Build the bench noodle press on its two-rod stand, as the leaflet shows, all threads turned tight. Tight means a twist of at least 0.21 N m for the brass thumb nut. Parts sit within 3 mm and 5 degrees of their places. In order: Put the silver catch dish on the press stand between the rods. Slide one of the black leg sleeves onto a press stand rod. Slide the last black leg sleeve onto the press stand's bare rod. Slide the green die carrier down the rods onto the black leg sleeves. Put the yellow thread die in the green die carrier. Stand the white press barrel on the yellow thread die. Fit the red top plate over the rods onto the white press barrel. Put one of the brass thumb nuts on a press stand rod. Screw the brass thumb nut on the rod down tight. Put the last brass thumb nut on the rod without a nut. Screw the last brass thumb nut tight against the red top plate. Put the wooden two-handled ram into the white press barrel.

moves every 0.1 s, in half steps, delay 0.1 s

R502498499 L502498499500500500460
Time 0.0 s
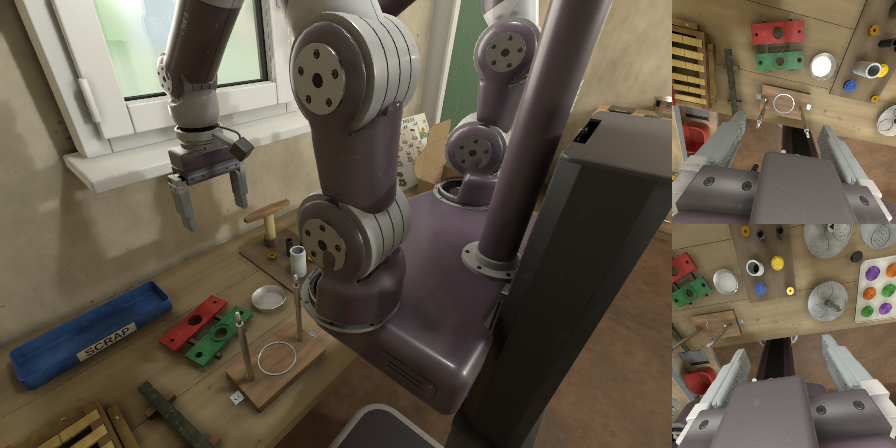C532 R509563435500600500566500575094e560471405 L446578378500600500565500576094e487476345

L497502504501492502460
L490510510505478504460
L482520517508460507465
L472526524512444509500
L469530531517434511500
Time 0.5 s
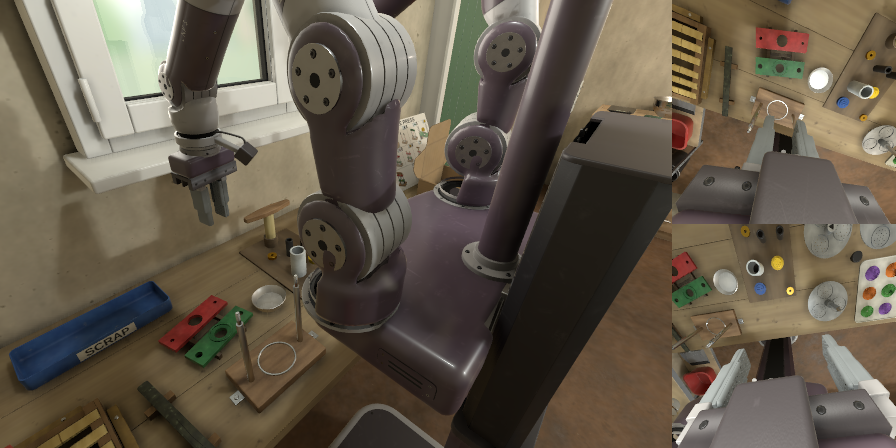C532 R509563435500600500566500575094e560471405 L442582382495600504542498591026e485477347

L465532532519428510500
L463532533523426508500
L463534533524426507500
L463532533526426506500
L464532535530428504500
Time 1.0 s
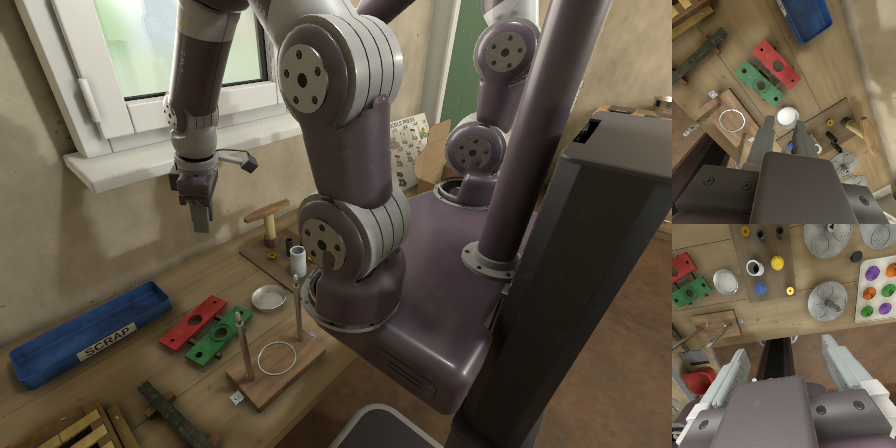C532 R509563435500600500566500575094e560471405 L432591391481597516476480595026e478482353

L465532532530432502500
L469530531530434500500
L475524525527446499500
L481516519521460500500
L490508510512478501500
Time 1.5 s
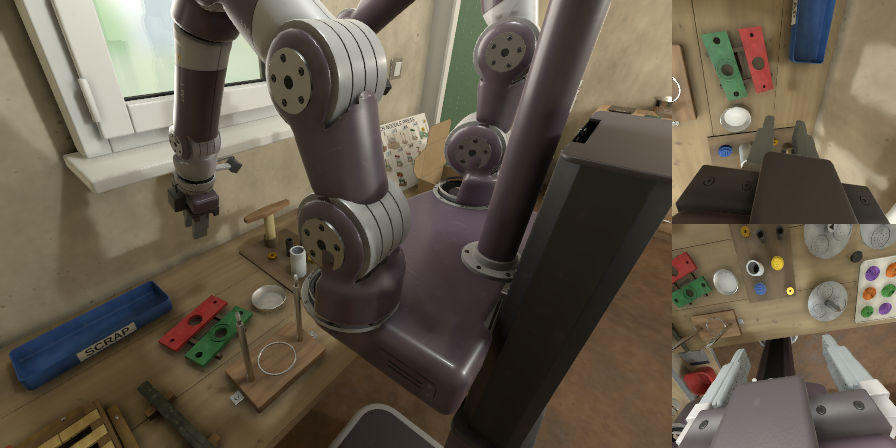C532 R508563435500600500566500575094e560471405 L424599398470592525433461563026e472488358

L497502504505492502500
L502498499503498501500
hold
hold
hold
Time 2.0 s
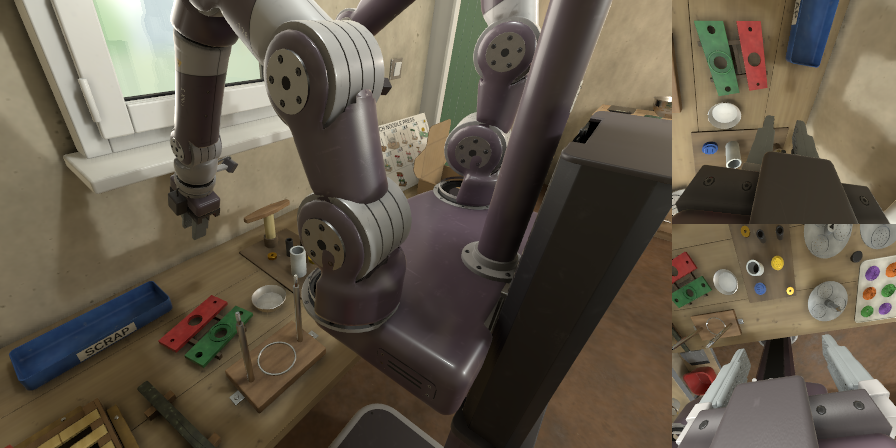C532 R508563435500600500566500575094e560471405 L424599399469591526430459559026e471489359

hold
hold
L504496498
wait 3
B499499500
B496493503
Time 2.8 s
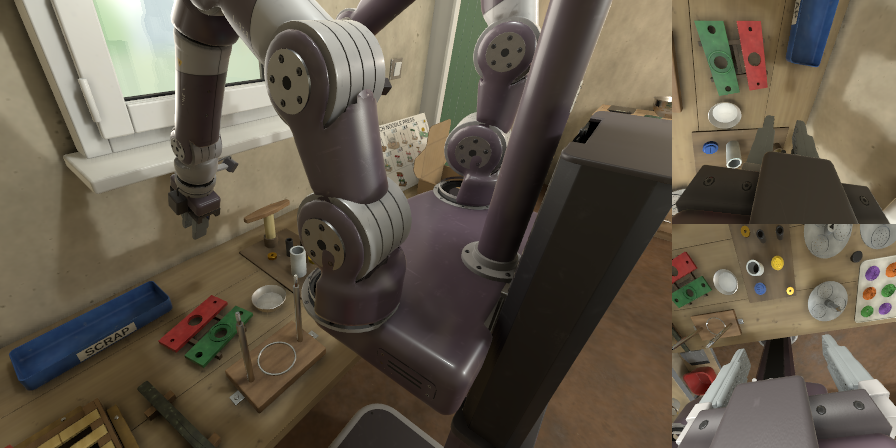C532 R509563435500600500566500575094e560471405 L424599399469591526430459559026e471488359

B490482507
B483469512
B477459515
B473452518
B471447520
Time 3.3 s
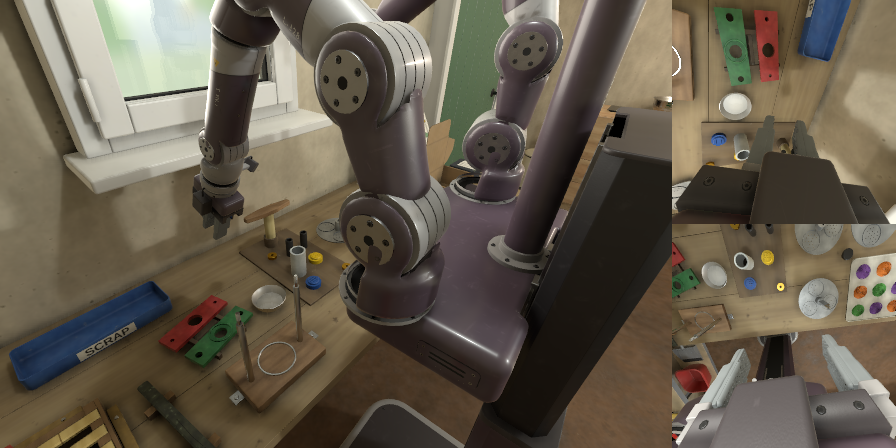C532 R521563439500600500563500578094e572471410 L438599399468591525428459556026e485488361

B471447521
B472449520
B475454517
B479463514
B485473510
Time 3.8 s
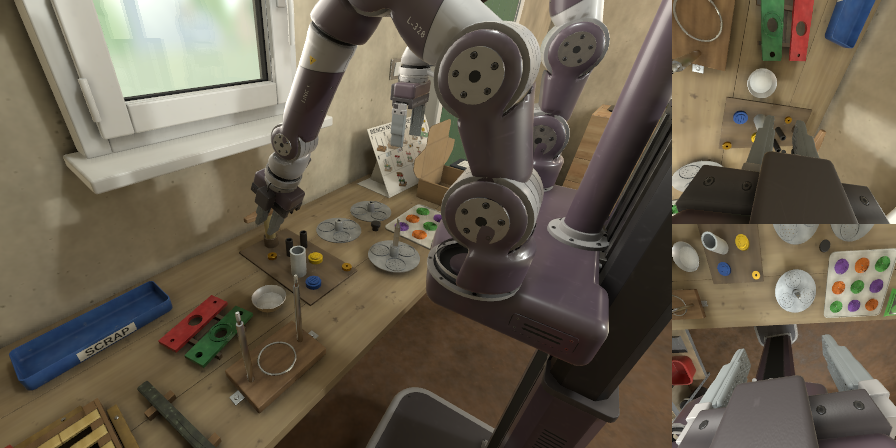C532 R545563448500600500557500582094e597471423 L464599403466591523424459551026e513488367

B492486506
hold
hold
hold
R503500501
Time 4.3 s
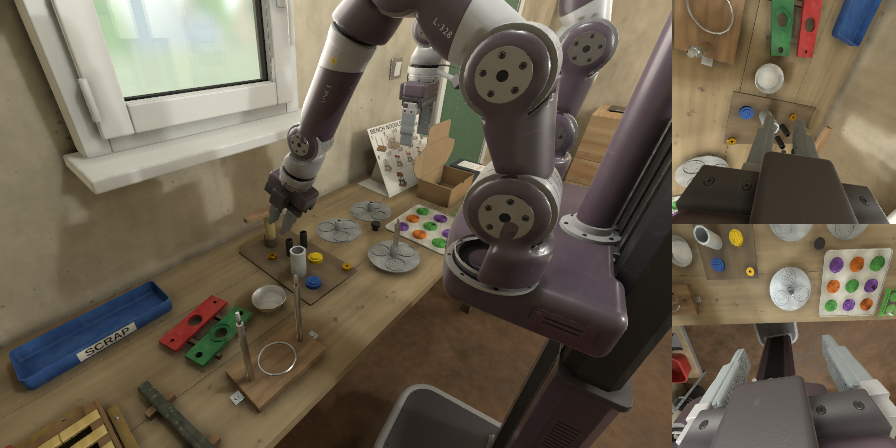C532 R548563449500600500556500583094e603471427 L468599403466591522423459550026e521489369

hold
hold
hold
hold
hold
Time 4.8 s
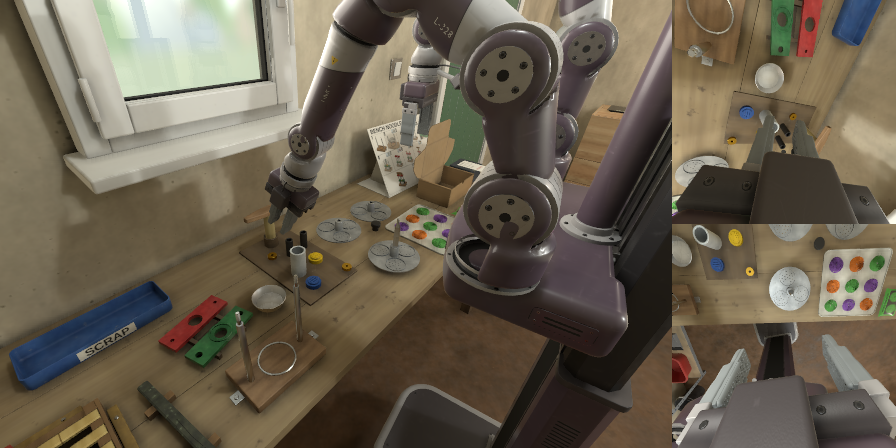C532 R548564450500600500556500583094e603471427 L469599404466591522424459550026e521488369

L501518497
L504542499
L504566499
L504586499
L503598497
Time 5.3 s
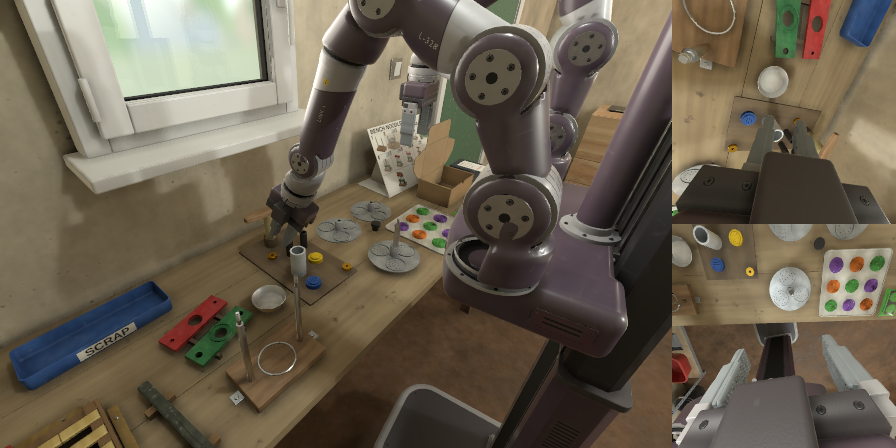C532 R548563450500600500556500583094e603471427 L469613403466592522423460550026e514497374

L503604497
L503606497
L504602499
L506598498
L503590497
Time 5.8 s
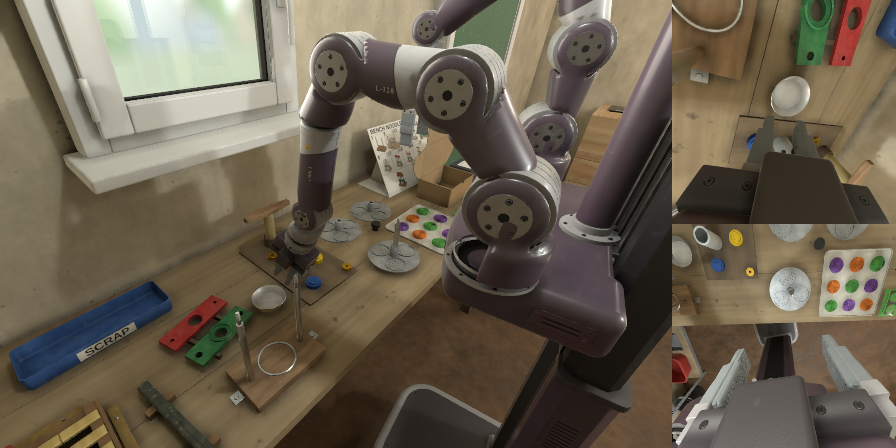C532 R548563450500600500556500583094e604471427 L469641403467592522423460550026e502520382

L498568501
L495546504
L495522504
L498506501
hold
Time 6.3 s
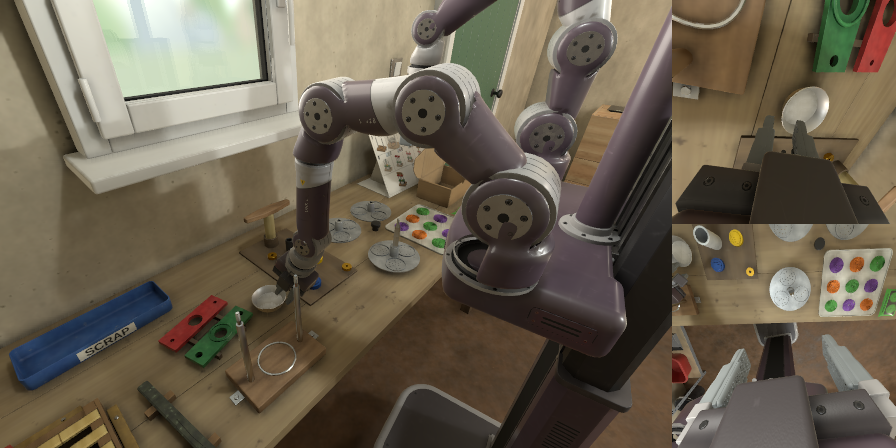C532 R548564450500600500556500583094e604471427 L468652404466591522423460550026e499531384

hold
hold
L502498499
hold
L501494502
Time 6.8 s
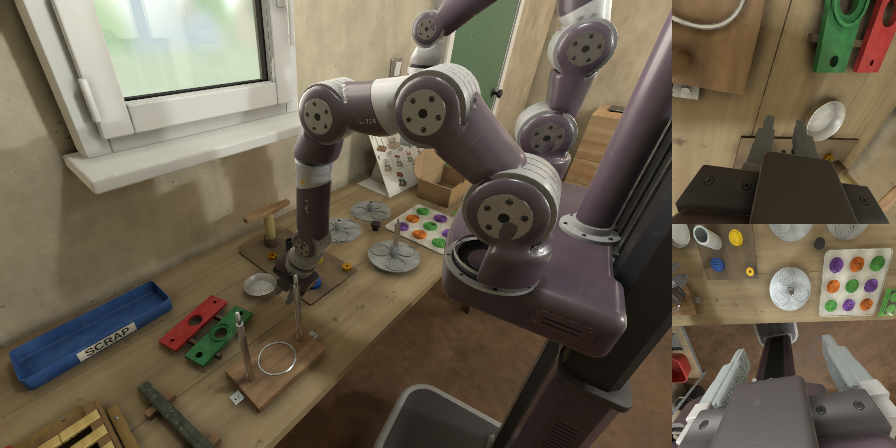C532 R548564450500600500556500583094e604471427 L468653404466591523424459550026e499531383

L495478508
L488468520500502500500
L477480541500504500500
L466496556500506500500
L470514544
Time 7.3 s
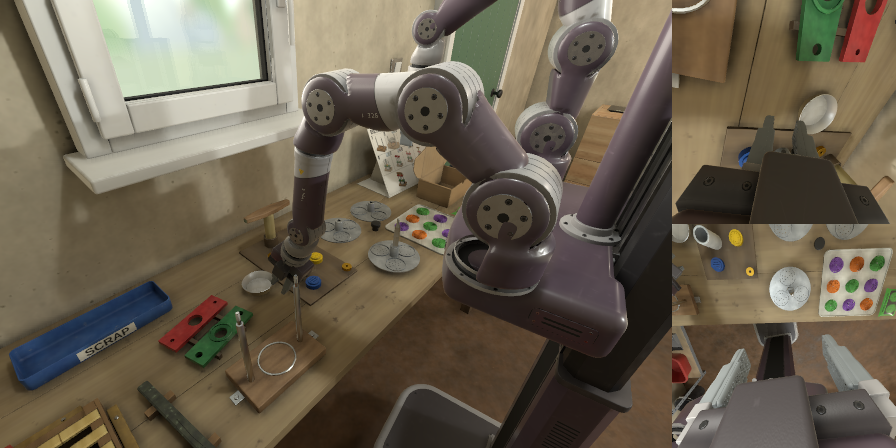C532 R548563450500600500556500583094e604471427 L464648410467591523425459552026e500528385

L480522525501502502500
L493516509
L500504500
L503498497500500500500
hold
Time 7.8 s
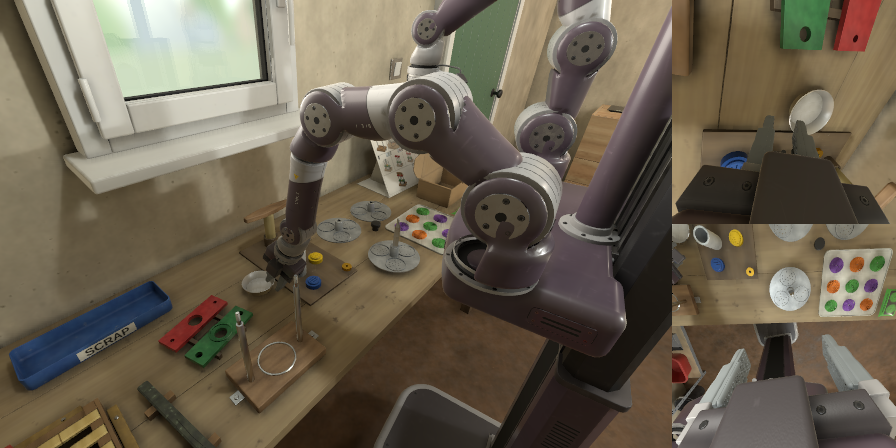C532 R548563450500600500556500583094e604471427 L460652415467591524426459553026e499534388

L500498500
L499500503
L492510512500502500500
L482524520
L476536522500502500500
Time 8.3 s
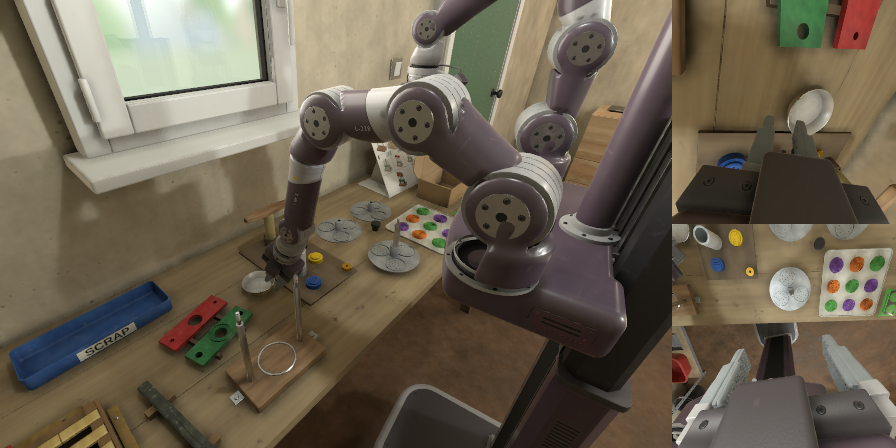C532 R548563450500600500556500583094e604471427 L458655417467591524426460554026e498537389

L478542519
L484536515
L492526507
L497512503
hold
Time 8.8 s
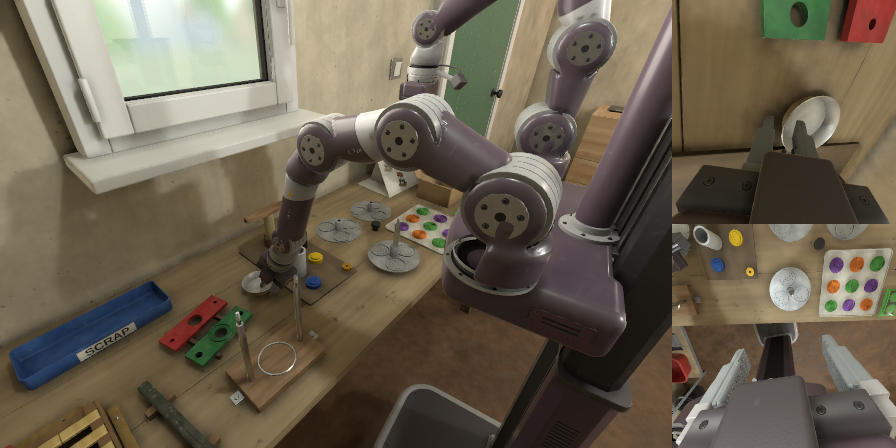C532 R548564450500600500556500583094e604471427 L454663421467592524426460554026e497547390

hold
L502498499501500502474
hold
hold
L501500497
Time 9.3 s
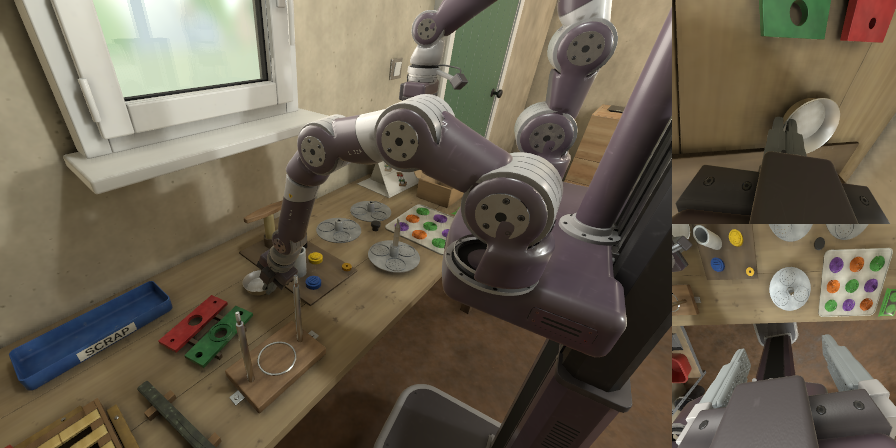C532 R548564450500600500556500583094e604471427 L454663421466591524426459554005e497547390

hold
L501488497
L501470497499500498500
L505446490499498498500
L511430474500496500500
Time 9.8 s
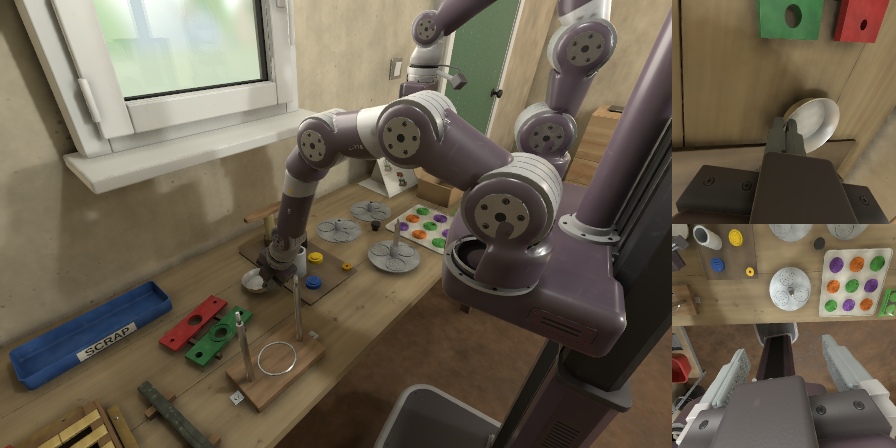C532 R548564450500600500556500583094e604471427 L454657420467591524426459553005e497541389

L518422459500494500500
L521416449500494500500
L523416444499492498500
Re498502501 L524418441499492498500e515414466
L524422439498490501500
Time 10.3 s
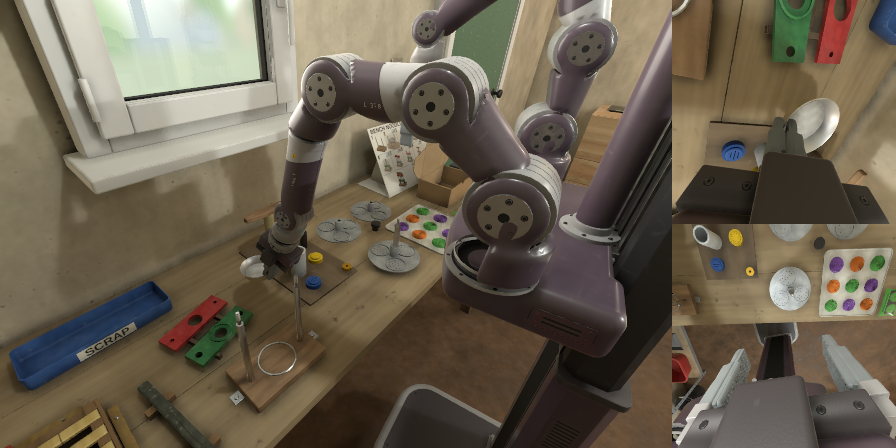C532 R548564450500600500556500583094e604471427 L459638409466591523423459549005e500523383

L526424434498488501500
L528424433499488498500
L528424433499488498500
L527424432500488500500
L527426432500486500500
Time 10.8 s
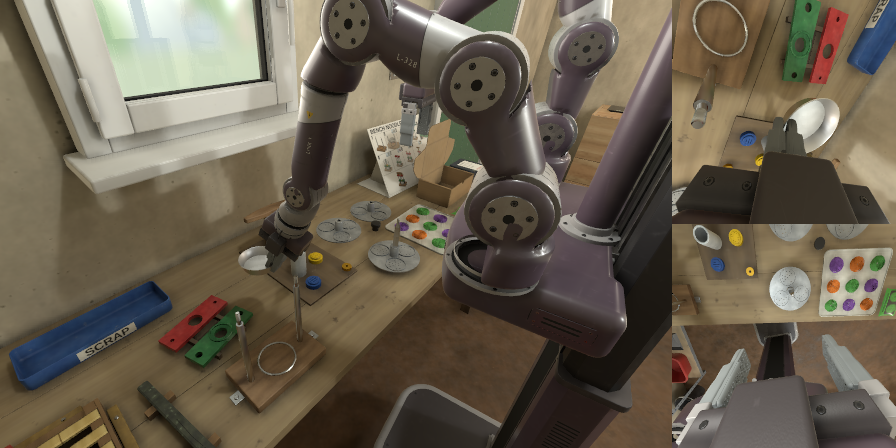C532 R548564450500600500556500583094e604472427 L467615390463591519418459540005e511498368

L530432428497484499500
L530440424497482499500
L533458419500480500500
L532484417500478500500
L527502427497480499500
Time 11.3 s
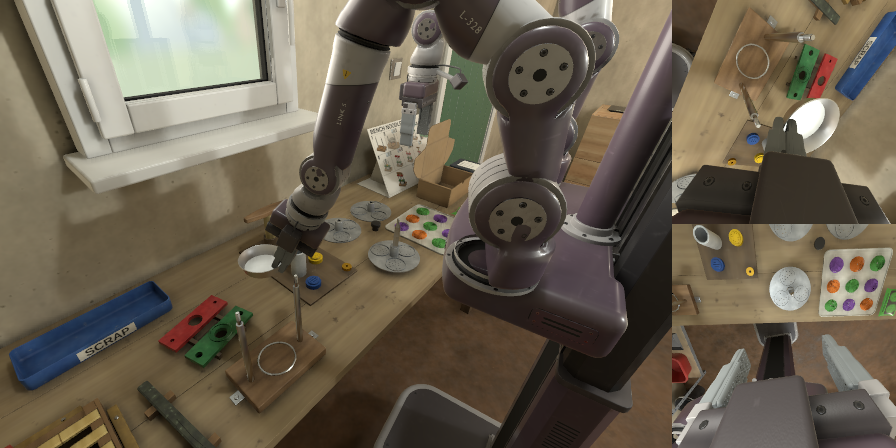C532 R548563450500600500556500583094e603472427 L475603370461591513413459526005e523486356

L519512445497484499500
L513512467498490501500
L505504485
L503500497500498500500
hold
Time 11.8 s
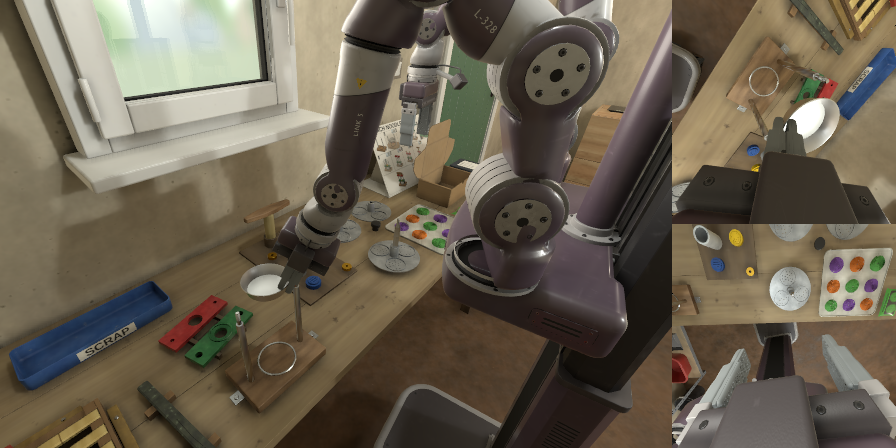C532 R548563450500600500556500583094e603472427 L478605362460591508411459519005e522486353

hold
L502500499
L502514499
L502534499
L500554500
L500570500
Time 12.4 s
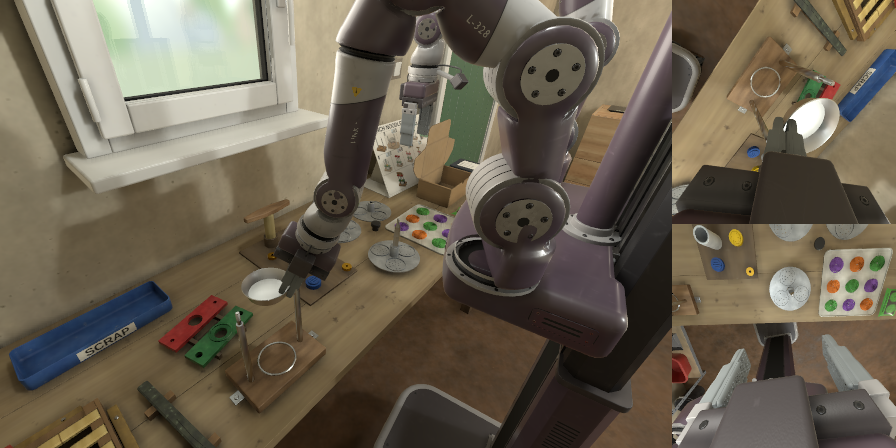C532 R548563450500600500556500583094e604472427 L478609362461592508410460519005e519489354

L503582501
L503590501
L503592501
L504590500
L504584499
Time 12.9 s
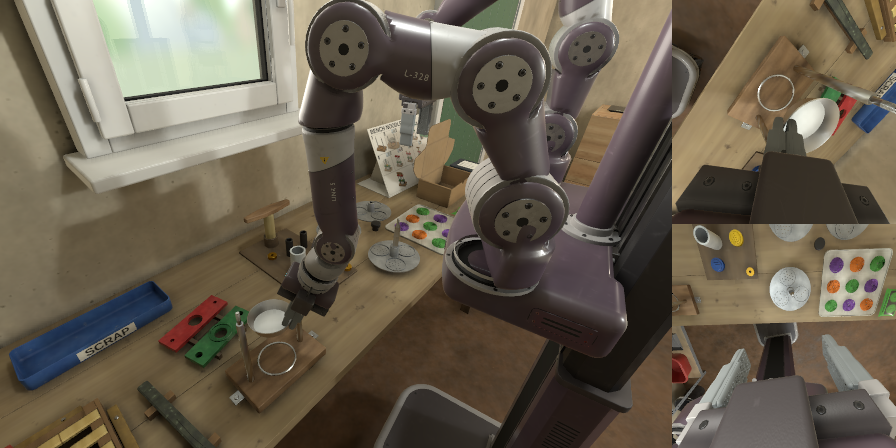C532 R548563450500600500556500583094e604472427 L478632362461592508410460519005e502509357

L504576499
L504556500
L503538501
L504518499500502500500
hold
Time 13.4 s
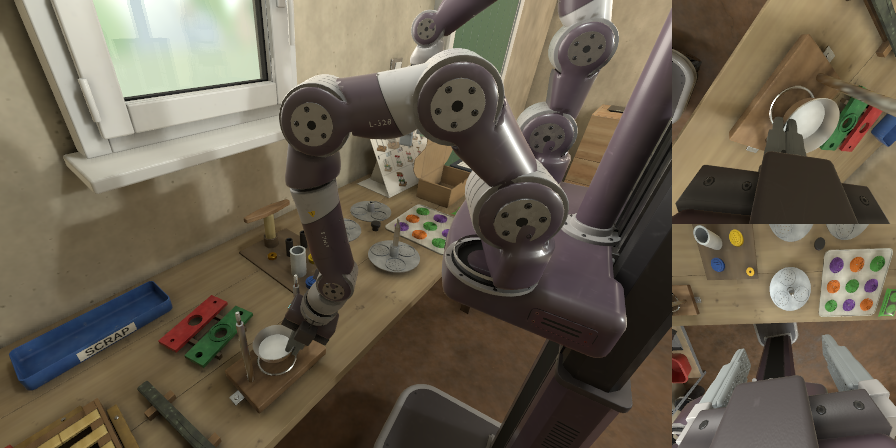C532 R548563450500600500556500583094e604472427 L478650362461591508410460519005e495528359

hold
hold
L501512502503500501500
L501526502507500502500
L500526500
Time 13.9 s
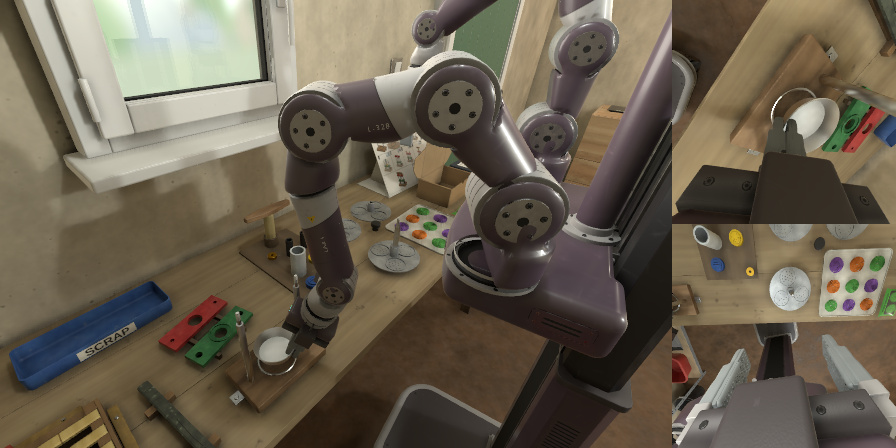C532 R548563450500600500556500583094e603472427 L478652362461591509411459519005e494530359

L502518499
L504516499
L502514499
L503508501
hold
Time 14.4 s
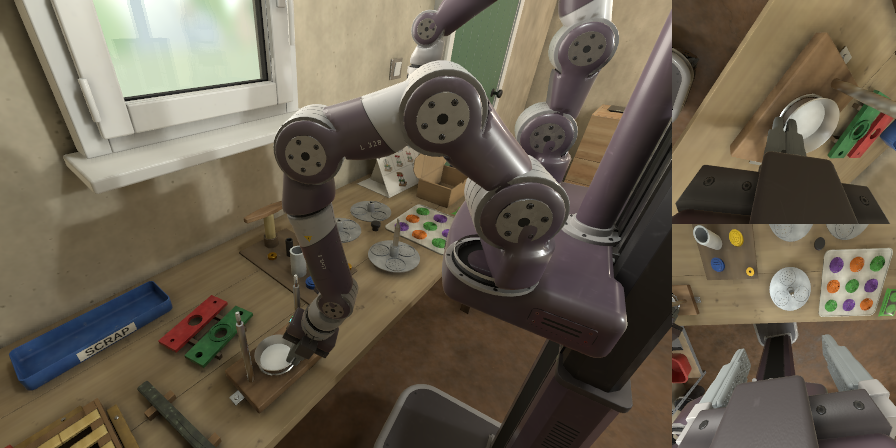C532 R548563450500600500556500583094e603472427 L478658362460591512411458518005e492536357

hold
hold
L502502499499500498511
hold
hold
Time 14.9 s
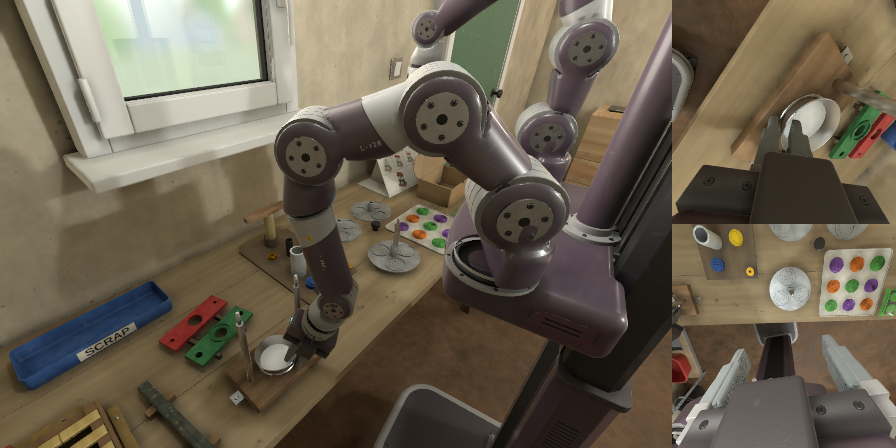C532 R548564450500600500556500583094e603472427 L478658362460591511411459518016e492537358

hold
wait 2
R516510509500506500500 L510480498500500500527
R531524520500514500500 L519458495
R547538533500522500500 L525432492498504501500
R559548541500528500500 L527412492497508503500
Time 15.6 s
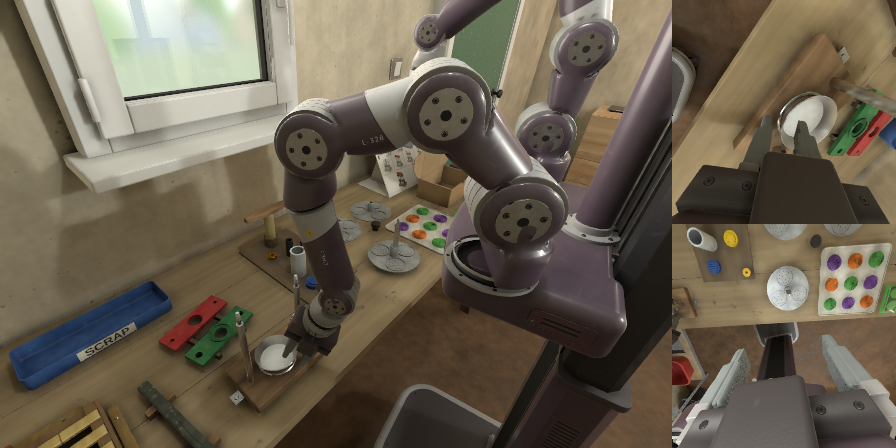C532 R552567453500600500562500579094e604472427 L480652362461591511411459519043e495528357

R567556545500532500500 L518398495493516505500
R572560547503536501500 L506390500490522506500
R573562551503540501500 L503388501488526509500
R572560552502542499500 L501388502488526509500
R571560550501542497500 L499388503487528510500
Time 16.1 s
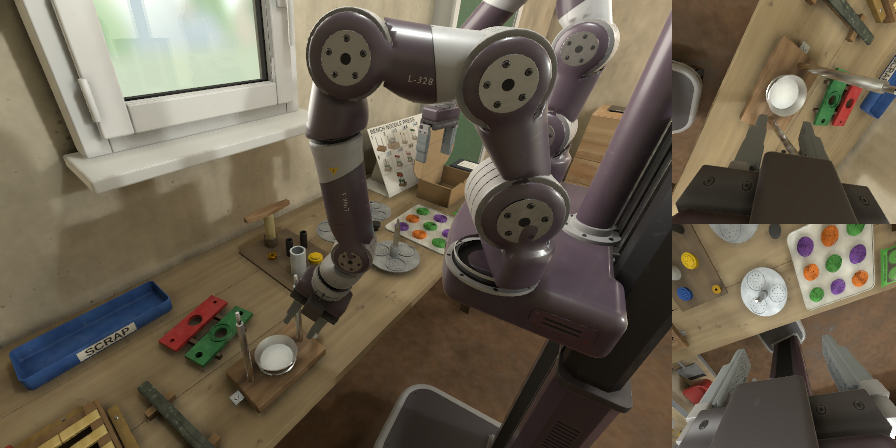C532 R568582464499600499582501558094e602473432 L483627361457590512417456535043e506506355

R571560550502542499500 L500390511485532510500
R568558549502540499500 L500400532483546511500
R562552543502536499500 L500420560482560514500
R549542532504528499500 L497460587482568515500
R535528523503520497500 L496498605482568515500
